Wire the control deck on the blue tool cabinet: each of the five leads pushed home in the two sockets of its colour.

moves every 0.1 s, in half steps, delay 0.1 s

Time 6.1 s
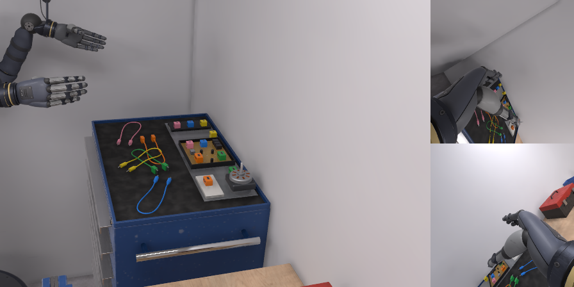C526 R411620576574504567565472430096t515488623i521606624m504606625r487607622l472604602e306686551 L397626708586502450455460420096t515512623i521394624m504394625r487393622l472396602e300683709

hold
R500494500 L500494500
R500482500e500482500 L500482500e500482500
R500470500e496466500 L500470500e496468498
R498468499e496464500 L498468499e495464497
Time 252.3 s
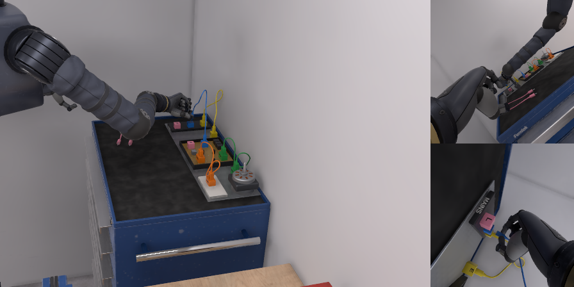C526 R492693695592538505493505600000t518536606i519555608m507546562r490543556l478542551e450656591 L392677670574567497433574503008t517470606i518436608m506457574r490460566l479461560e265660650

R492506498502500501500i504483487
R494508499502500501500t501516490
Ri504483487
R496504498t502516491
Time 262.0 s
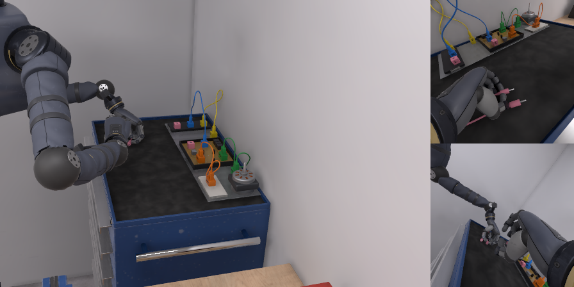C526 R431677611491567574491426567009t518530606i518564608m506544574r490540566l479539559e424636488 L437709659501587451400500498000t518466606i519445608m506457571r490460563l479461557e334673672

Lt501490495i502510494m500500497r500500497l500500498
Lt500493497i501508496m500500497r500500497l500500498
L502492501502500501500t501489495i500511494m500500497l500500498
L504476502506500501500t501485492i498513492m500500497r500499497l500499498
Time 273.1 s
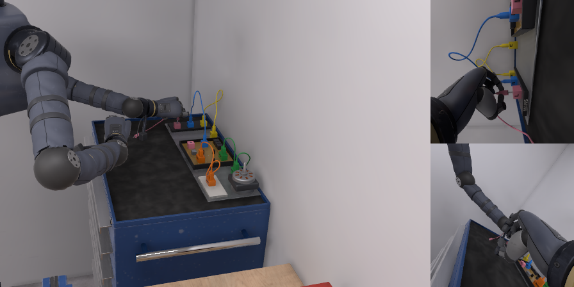C526 R431677612491567574491426567009t518530606i518564608m506544574r490540566l479539559e425636488 L478694694529551581406529516000t512465606i519446608m506454563r490457556l478458551e364658675

L497504494t506481489i504520483
L496506491t506482490i504519484
L494506490t507482491i504518485
L494504490t507483491
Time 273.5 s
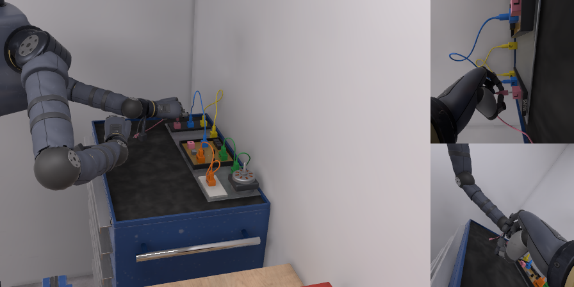C526 R431677612491567573491426567009t518530606i518564608m506544574r490540566l479539559e425636488 L478694694529551581406529516000t512465606i519446608m506454563r490457556l478458551e364658675

L495504493i504518486
L497504494t506483491
L498506495
hold
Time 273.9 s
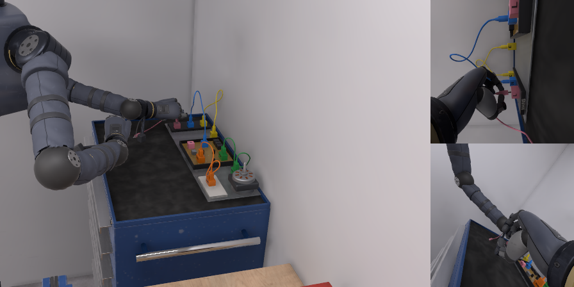C526 R431677612491567573491426567009t518530606i518564608m506544574r490540566l479539559e425636488 L477694693529551581406529516000t513465607i519446608m506454563r490457556l478458551e363659675

Li504517486
hold
hold
hold
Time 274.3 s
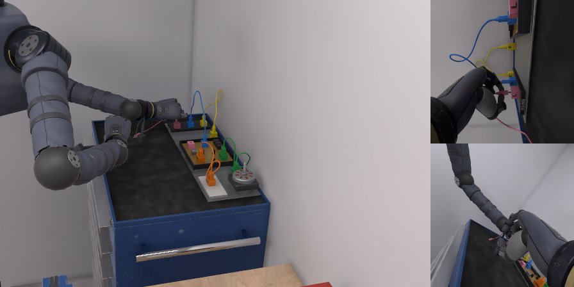C526 R431677612491567573491426567009t518530606i518564608m506544574r490540566l479539559e425636488 L477695693529550581406529516000t512465607i519446608m506454563r490457556l478458551e363659674

hold
L499506497t507476485i505523479
L498510499t508472480i506526474
L496512498498500499500i507526474
L496514498
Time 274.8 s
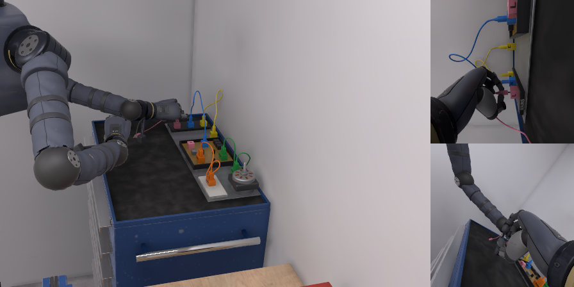C526 R431677611491567574491426567009t518530606i518564608m506544574r490540566l479539559e425636488 L477695693529550581406529516000t512464606i519446608m506454563r490457556l478458551e363659674

L496516498
L496518498498500499500
L496518498
L496518498
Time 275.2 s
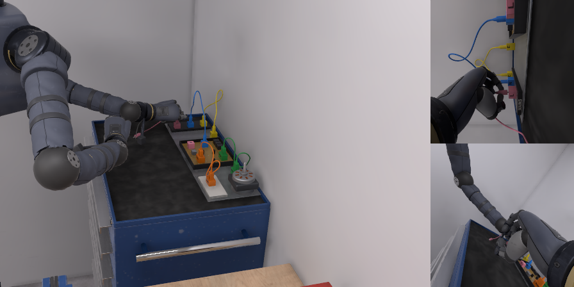C526 R431677611491567574491426567009t518530606i518564608m506544574r490540566l479539559e424636488 L477696693530550581406531516000t511463606i519445608m506454563r490457556l478458551e363660674

L496516500
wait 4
L498510499t506486492i504517488
L498506499t500501500i500501500
L498504499t500501500i500499500
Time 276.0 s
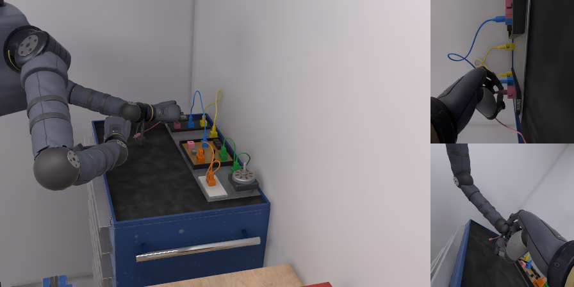C526 R431677611491567574491426567009t518530606i518564608m506544574r490540566l479539559e425636488 L477697693530550581406531516000t511463606i519445608m506454563r490457556l478458551e363660674

L499502502500500500500t500502500i500497500
Lt501504500i500497500
L499498502t502507500i499493499m500501503r500501502l500501501
Lt504505500i499493499m500502507r500502506l501503503
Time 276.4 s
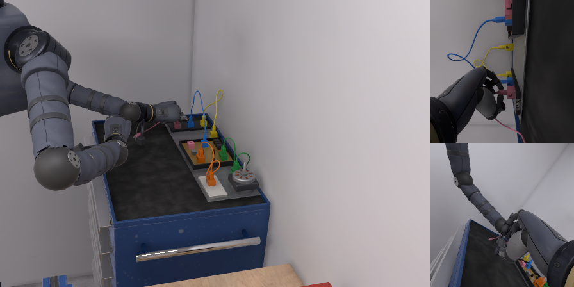C526 R431677611491567574491426567009t518530606i518564608m506544574r490540566l479539559e425636488 L477697693530551581406531516003t511466606i518441608m506454563r490457556l478458551e362660674

L500498500t505502501i500496500m500502507r500501504l501502505
Lm500501507r501503504
Lt503499500i500501500m500500505r500502504l500500502
Lr500501504l500499503
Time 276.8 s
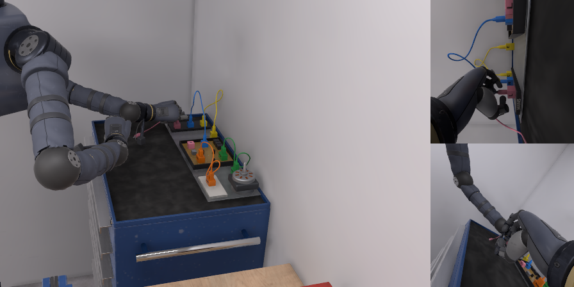C526 R431677611491567573491426567009t518530606i518564608m506544574r490540566l479539559e425636488 L477697693530551581406531516010t516471607i518435608m506457571r490459561l479461555e362660674

Lr500499503
L499498497t500501500i499499500m500500501l500500502
L494486485r500500501
L489474474i500499500l500500501
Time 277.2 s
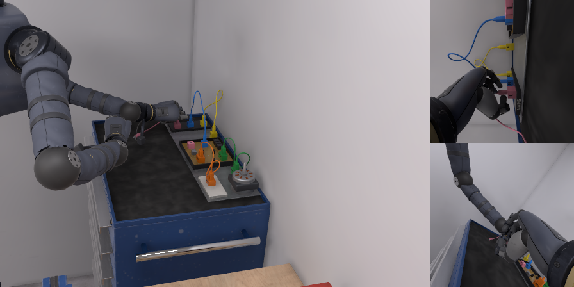C526 R431677612491567573491426567009t518530606i518564608m506544574r490540566l479539559e425636488 L477696693530551581406531516009t517470606i518436608m506457574r490460565l478460558e362660674

L485466474494502503500t500501500l501500501e488496518
L485460481485506506500
L486460488477510508500l501501501
L486464492468514512500
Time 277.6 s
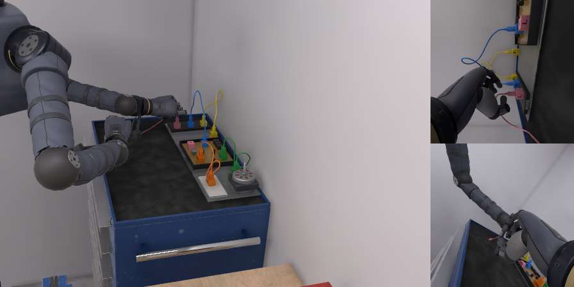C526 R431677611491567574491426567009t518530606i518564608m506544574r490540566l479539559e425636488 L474689687531555577406530516011t517471606i518435608m506457574r490460566l479460559e360659677

L484460496462518516500
L480456496458520518500
L472456496455520521500
L464462499454520523500
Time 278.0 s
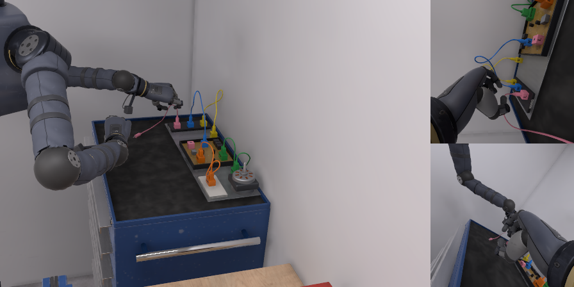C526 R431677612491567574491426567009t518530606i518564608m506544574r490540566l479539559e424636488 L470682685532577555405524521011t517472606i518435608m506457574r490460566l479461560e356653688

L457472504454522525500
L453486507454522525500
L454502509455520528500
L455518512455520528500
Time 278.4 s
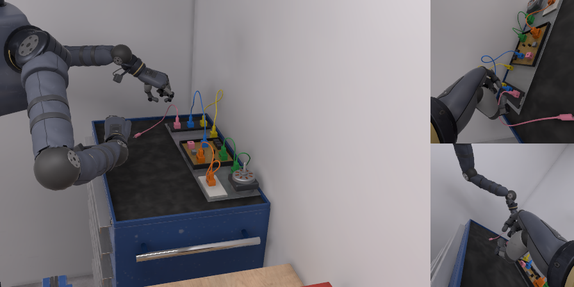C526 R431677612491567574491426567009t518530606i518564608m506544574r490540566l479539559e424636488 L461676683523595521406516530011t517472606i518435608m506457574r490460566l479461560e351643700

L460532510457520529500
L467540507459520530500
L475542505459520530500
L482546504461520529500
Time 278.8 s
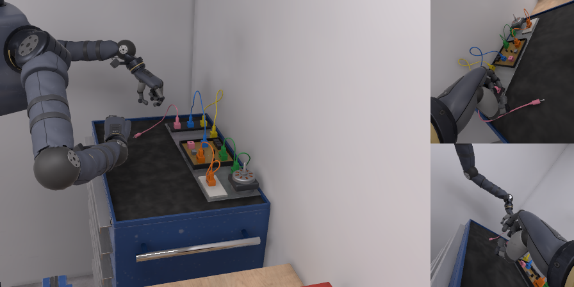C526 R431677612491567573491426567009t518530606i518564608m506544574r490540566l479539559e424636488 L451682684502599487409507540011t517472606i518435608m506457574r490460566l479461560e350640702

L487544502467518528500
L491540500471516523500
L496534500482510516500
L496528500491506509500
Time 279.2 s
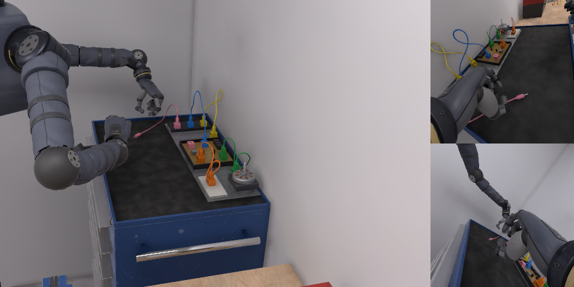C526 R431677612491567573491426567009t518530606i518564608m506544574r490540566l479539559e424636488 L447691684479591463415502552011t517472606i518435608m506457574r490460566l479461560e363639695

L496520503495502504500
L496512503498500504500
L499506502
L500504500
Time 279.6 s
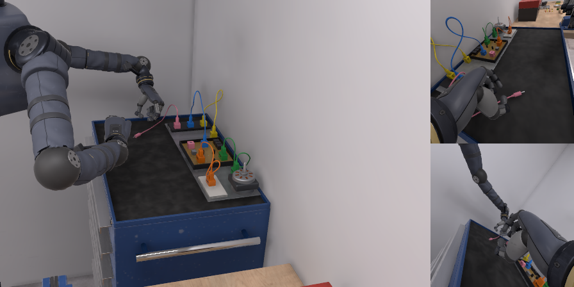C526 R431677611491567573491426567009t518530606i518564608m506544574r490540566l479539559e424636488 L446696684474587459416501554011t517472606i518435608m506457574r490460566l479461560e369638691

hold
hold
hold
hold
L492510489
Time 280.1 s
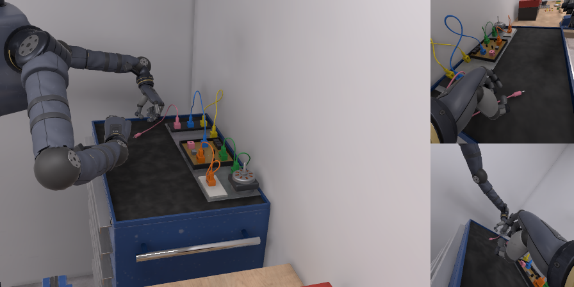C526 R431677611491567573491426567009t518530606i518564608m506544574r490540566l479539559e425636488 L446696684474587459416500554011t517472606i518435608m506457574r490460566l479461560e369638690

L484522475
L480530469
L482532470
L486534476
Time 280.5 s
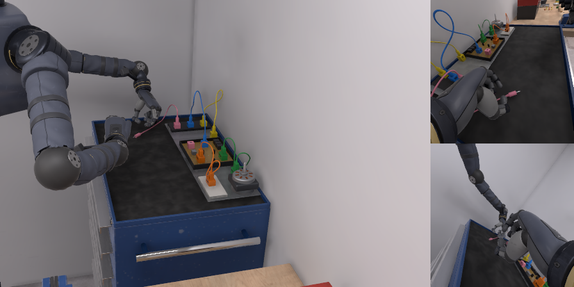C526 R431677612491567573491426567009t518530606i518564608m506544574r490540566l479539559e425636488 L444700679474587459416500554011t517472606i518435608m506457574r490460566l479461560e365643691

L491532484
L496524491
L497516496
L498510499
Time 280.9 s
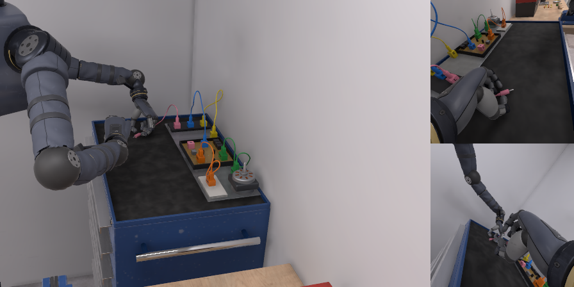C526 R431677612491567573491426567009t518530606i518564608m506544574r490540566l479539559e425636488 L442707675474587459416500554011t517472606i518435608m506457574r490460566l479461560e362647689

L498506499
hold
L500502500
hold
hold
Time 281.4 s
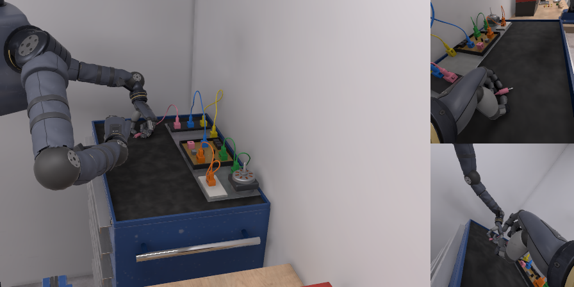C526 R431677611491567573491426567009t518530606i518564608m506544574r490540566l479539559e425636488 L441709675474587459416500554011t517472606i518435608m506457574r490460566l479461560e362648689

hold
Lt500495500i500505500
hold
Li501505500
Li501505500
Lt500499500i501505500
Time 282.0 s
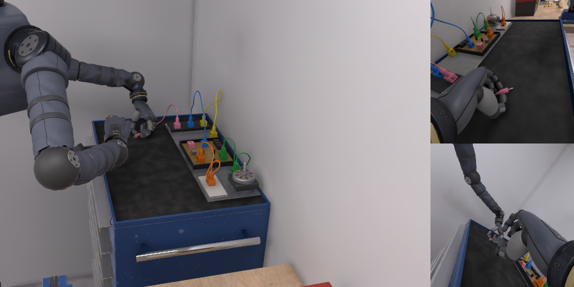C526 R431677611491567574491426567009t518530606i518564608m506544574r490540566l479539559e424636488 L441709675474587459416500554004t518467606i518439608m506457574r490460566l479461560e363648689

Lt500498500i500505500
Lt500500499i500502499
Lt501494497i501507496m500500498r500499498l500500498
Lt501488493i502511492m500500497r500500497l500500497
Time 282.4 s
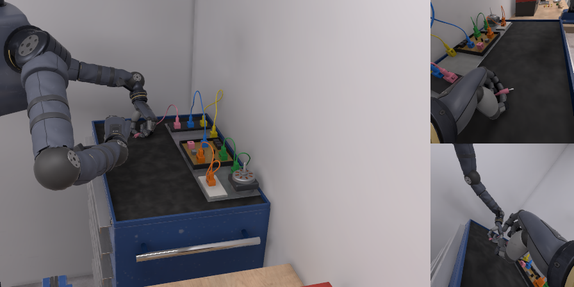C526 R431677611491567574491426567009t518530606i518564608m506544574r490540566l479539559e424636488 L441709675474587459416500554002t518467606i519443608m506457574r490460566l479461560e363648689

Lt501490496i502509495m500500497r500500497l501500497
Lt500496498i501504498m500500497r500500497l501499497
Lm500500497r500500497
Lm500500497r500500497l500500498
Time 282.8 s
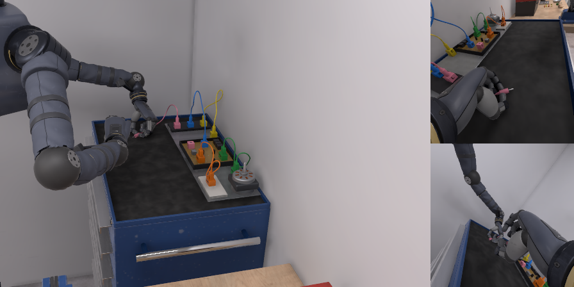C526 R431677612491567573491426567009t518530606i518564608m506544574r490540566l479539559e424636488 L441709675474587459416500554000t518465605i519444607m506457571r490460563l479461556e363648689

Lm500500497r500500497l500500498
hold
Lm500500497r500499497l500499498
L500498500t501495497i501506496m500500497l500499498e502492505
L501484498503502499500t501493496i501508495e495490513
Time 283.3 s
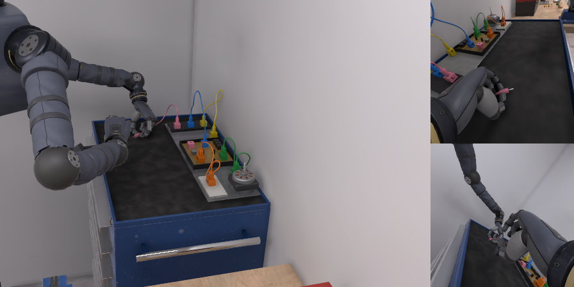C526 R431677612491567573491426567009t518530606i518564608m506544574r490540566l479539559e425636488 L441709675474587459416500554000t518465605i519444607m506457566r490460559l479460553e362648689

L505468498506502497500m500499498r499499499l500499499
L510460494515504490500t501491496i502510495
L516458491524508481500m500499499r500499499l500499499
L526458485531510476500
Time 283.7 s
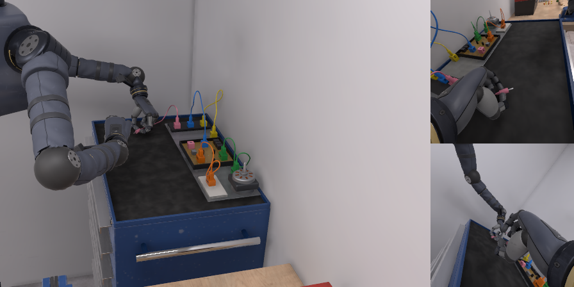C526 R431677612491567573491426567009t518530606i518564608m506544574r490540566l479539559e424636488 L443703675476591465417500556000t518465605i519444607m506456563r490459557l478459551e360646692

L536458479536512472500
L546460475538512468500r500499499
L549462472539512466500
L553468470540514465500
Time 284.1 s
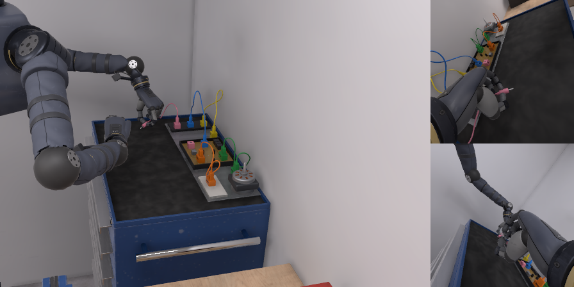C526 R431677612491567573491426567009t518530606i518564608m506544574r490540566l479539559e424636488 L451695672495600492422501563000t518465606i519444607m506455563r490458556l478458551e358643696

L553472470538514464500
L556476469537514461500
L556480469535514460500t501489495i502511494
L557484467535512460500
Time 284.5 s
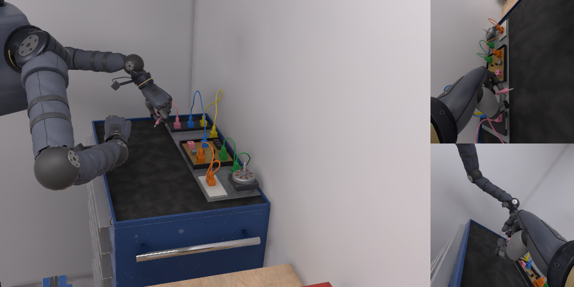C526 R431677612491567573491426567009t518530606i518564608m506544574r490540566l479539559e424636488 L464688666523595521429501571000t518465606i519444607m506455563r490457555l478458551e362642694

L557488470534512459500t501487493i503513492
L556492469532514458500t501489495i502511494
L555498470531512460500t501487493i503513492
L548504474527510462500t501485492i503515491
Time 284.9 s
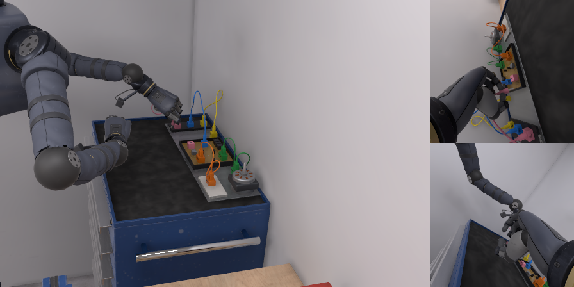C526 R431677611491567573491426567009t518530606i518564608m506544574r490540566l479539559e424636488 L478684660552576539438503578000t518465606i519444608m506455563r490457555l478458551e365645689

L543508475523510467500t502483490i504517489
L538516480516508475500t502481488i504518487
L535522482511506483500t503479486i505520485
L522526489507502492500t502481488i504518487e513508473
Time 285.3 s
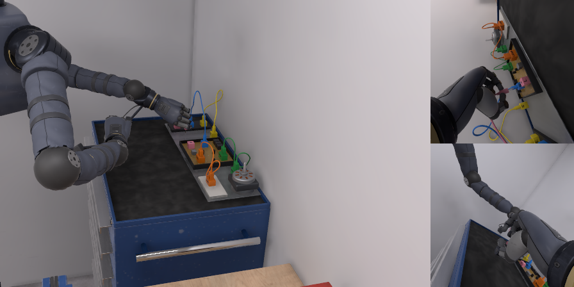C526 R431677611491567573491426567009t518530606i518564608m506544574r490540566l479539559e425636488 L489685655571553546444503583000t518465606i519445608m506455563r490457555l478458551e368651679

L509524496502500496500t501485491i503515490m500499499r499499500e507502488
L501516498t501489494i502511493r499499499l500499499e505500496
L500508500t501491495i502510494e504496500
L500504500e505494503
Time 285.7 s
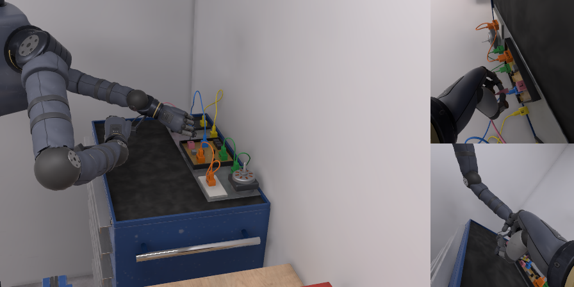C526 R431677611491567573491426567009t518530606i518564608m506544574r490540566l479539559e424636488 L493690653574549547445503584000t518465606i521444608m506454562r490457555l478458550e370652676

Lr500500501l500501501e503494504
hold
hold
hold
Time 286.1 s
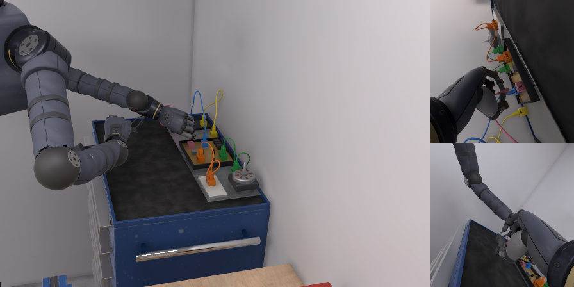C526 R431677611491567573491426567009t518530606i518564608m506544574r490540566l479539559e424636488 L493690653574549547445503584001t517465606i521445608m506454562r490457556l477458551e371651676

L499500502
hold
L501502503
hold
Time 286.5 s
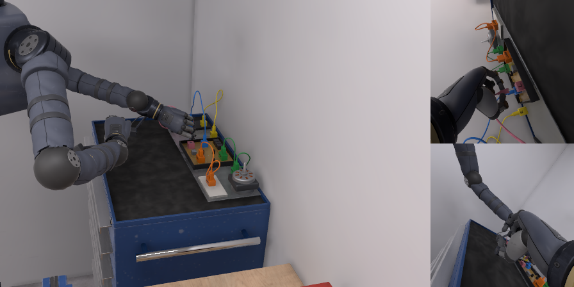C526 R431677612491567573491426567009t518530606i518564608m506544574r490540566l479539559e424636488 L493690653574549547445503584001t517465606i521445608m506454562r490457556l477458551e371651676

Lt503490495m500501501l501500500
hold
hold
hold
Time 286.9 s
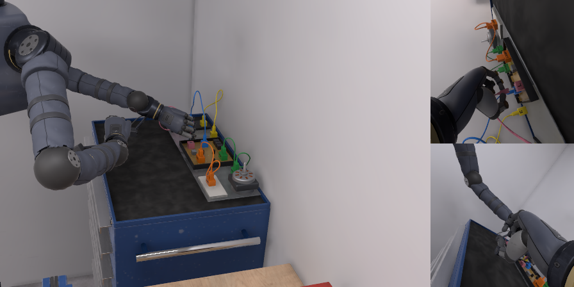C526 R431677612491567574491426567009t518530606i518564608m506544574r490540566l479539559e424636488 L493691654574549547445503584000t518465606i521445608m506455563r490457556l478458551e371651676

hold
hold
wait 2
L504500500
L509502500
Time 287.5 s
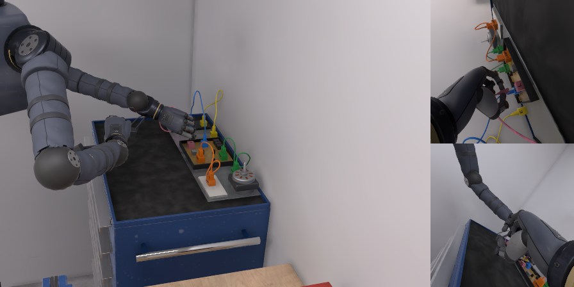C526 R431677612491567573491426567009t518530606i518564608m506544574r490540566l479539559e424636488 L493691653574549547445503584000t518465606i521445608m506455563r490457556l478458551e371651676

L509504500e513488500
L509506500
L506508501
L502508501
